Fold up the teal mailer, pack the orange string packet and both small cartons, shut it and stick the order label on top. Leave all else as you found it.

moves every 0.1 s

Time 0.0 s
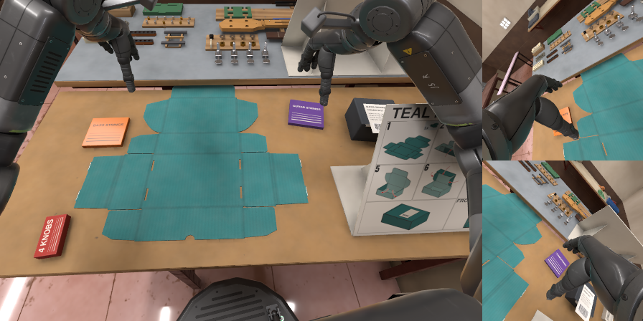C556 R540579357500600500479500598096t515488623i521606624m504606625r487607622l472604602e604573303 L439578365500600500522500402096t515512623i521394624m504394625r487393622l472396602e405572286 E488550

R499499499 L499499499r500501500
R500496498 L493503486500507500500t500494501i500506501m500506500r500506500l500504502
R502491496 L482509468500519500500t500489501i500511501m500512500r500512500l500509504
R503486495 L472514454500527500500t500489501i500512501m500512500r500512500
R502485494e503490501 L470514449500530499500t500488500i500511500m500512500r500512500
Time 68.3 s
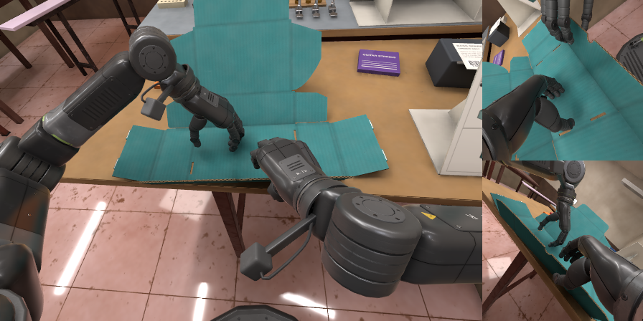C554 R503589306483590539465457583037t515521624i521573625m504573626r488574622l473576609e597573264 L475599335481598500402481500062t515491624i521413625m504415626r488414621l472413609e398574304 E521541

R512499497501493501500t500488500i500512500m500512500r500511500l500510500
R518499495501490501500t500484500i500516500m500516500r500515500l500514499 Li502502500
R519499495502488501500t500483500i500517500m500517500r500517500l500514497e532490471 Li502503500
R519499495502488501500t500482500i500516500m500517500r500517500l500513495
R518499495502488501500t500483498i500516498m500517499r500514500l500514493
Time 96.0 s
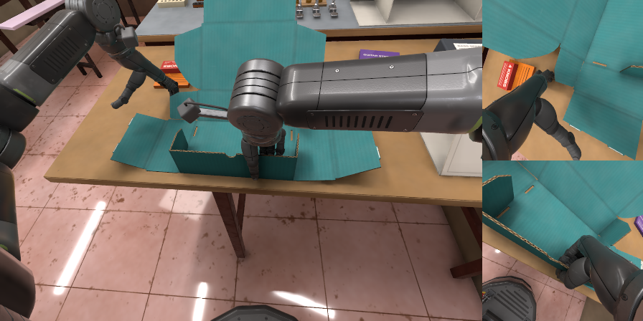C554 R497601317495595469511531594000t514532622i520546624m503547624r488546621l473549610e570532279 L432594364475588459436453439096t515536606i521370607m504370608r488369604l469375583e393557304 E521541

L503484461501504496500
L506481456505502499500
L516482458506499501500i502501501
L527483464507494504500
L535487470507489506500i502500500
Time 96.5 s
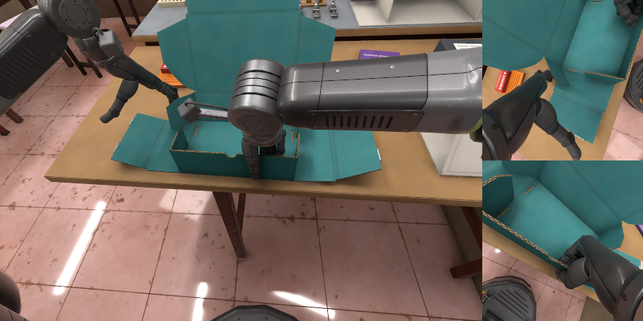C554 R498601317495595469511531594000t514532622i520546624m503547624r487545621l473549610e570532279 L437587347476591465434459437096t515536606i520370607m504370608r488369604l469375583e383554294 E521541

L540492476504484505500i502500500
L541497481501480503500
L541502486499477502500i502500500
L540506491498475501500e523503521
L538510495498475500500i502499500e524503520
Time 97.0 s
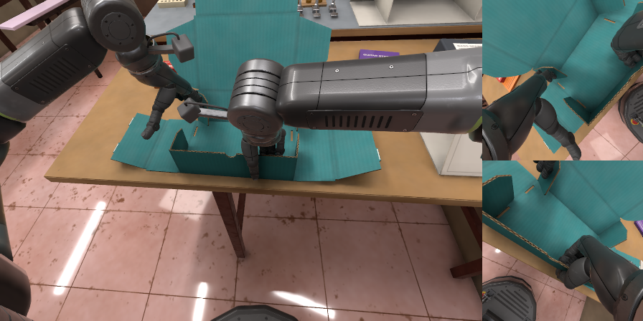C554 R497601317495595469511531594000t514532622i520546624m503547624r487545621l473549610e570532279 L459586337483590461466457417096t515536606i521371607m504370608r488369604l469375583e391555302 E521541

L534512499499476500500
L530514502500478500500
L522512504500483500500
L512506502500491500500i500500499
L504501500500497500500
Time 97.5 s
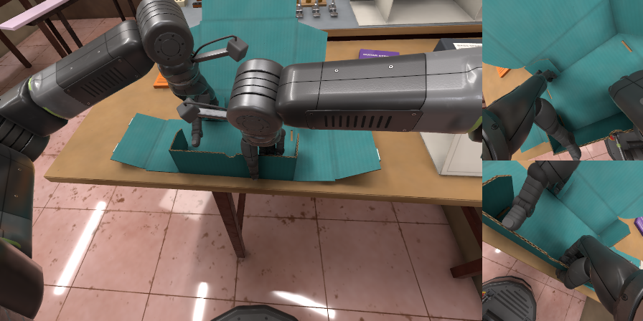C554 R497601317495595469511531594000t514532622i520546624m503547624r487545621l473549610e570532279 L472592337497590456494456410096t515536606i522370607m504370608r488369604l469375583e401558309 E521541

Ri498476485m503489493
Rt502521493 Li499499499
Li499499500
hold
hold
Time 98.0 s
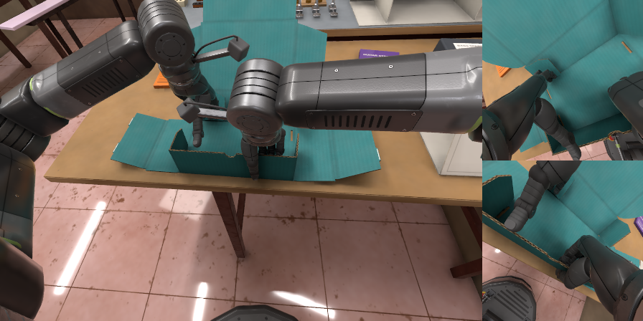C554 R497601317495595469512531594000t514532622i520545624m504546623r487545621l473549610e570532279 L472592337497590456495456410096t515536606i521370607m504370608r488369604l469375583e401558309 E521541

L497486489501507500500
L493474480502515500500
L487468480504520499500
L481471486505522498500
Rm502490494 L478473490507522497500
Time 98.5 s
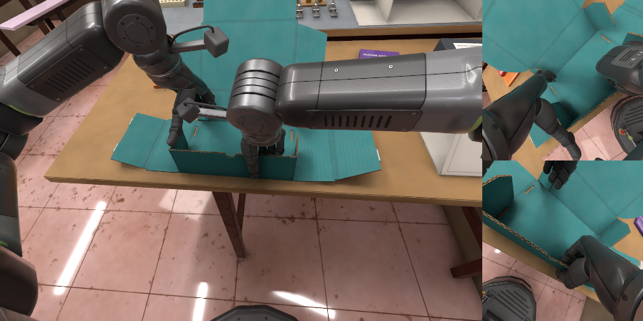C554 R497601317495595469512531594000t514532622i520545624m504546623r487545621l473549610e570532279 L467581331488592463471461412096t515536606i521370607m504370608r488369604l469375583e395554305 E521541

L477475491507522496500
L480482495507521495500
L482490500507521494500
R501502498 L483497504508521493500
L484500506508521492500
